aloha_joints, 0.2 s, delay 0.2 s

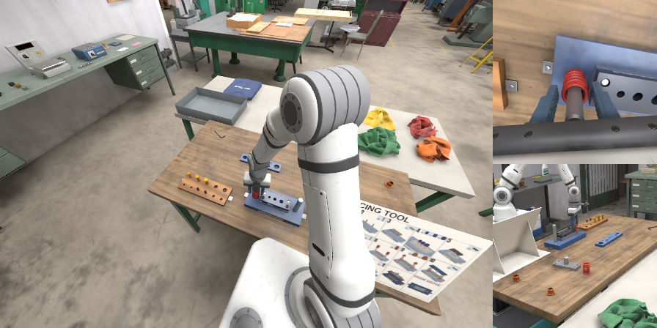R joints -45 33 124 1 25 27, 354 301 80, -2 -1 -100, 30 -95 1, 45. Torso joints 582. Base. Camera -8 182 766, 56 26 -79, 42 -91 0
[-0.793, 0.569, 2.171, 0.016, 0.428, 0.470, 0.41, 0.582, 0.000, 0.000, 0.000]

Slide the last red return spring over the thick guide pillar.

[-0.793, 0.530, 2.172, 0.015, 0.465, 0.471, 0.41, 0.582, 0.000, 0.000, 0.000]
